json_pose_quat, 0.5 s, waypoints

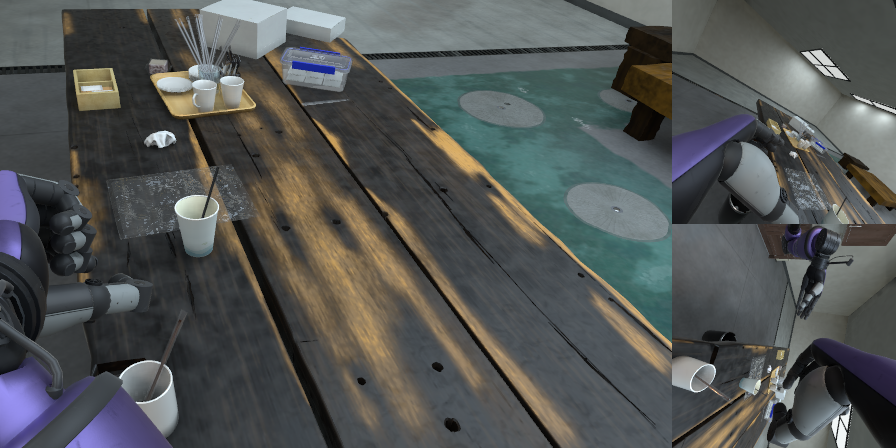R 703 -290 335, 84 -13 -52, 15 99 0, 18, tips 29 51 195, 29 114 198, 11 76 129, -17 71 116, -38 69 104. L 743 222 304, 72 -62 -31, -66 -75 -5, 168, tips 26 18 216, 37 -182 218, 7 -183 219, -22 -184 213, -49 -181 180. Camera 323 -693 803, 77 26 -59, 39 -91 11
{"right": {"position": [0.703, -0.290, 0.335], "rotation": [0.487, 0.065, 0.870, -0.037], "gripper": 0.018, "thumb": [0.029, 0.051, 0.195], "index": [0.029, 0.114, 0.198], "middle": [0.011, 0.076, 0.129], "ring": [-0.017, 0.071, 0.116], "little": [-0.038, 0.069, 0.104]}, "left": {"position": [0.743, 0.222, 0.304], "rotation": [0.190, 0.752, -0.300, 0.556], "gripper": 0.168, "thumb": [0.026, 0.018, 0.216], "index": [0.037, -0.182, 0.218], "middle": [0.007, -0.183, 0.219], "ring": [-0.022, -0.184, 0.213], "little": [-0.049, -0.181, 0.180]}}

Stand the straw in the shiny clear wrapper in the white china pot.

{"done": true}
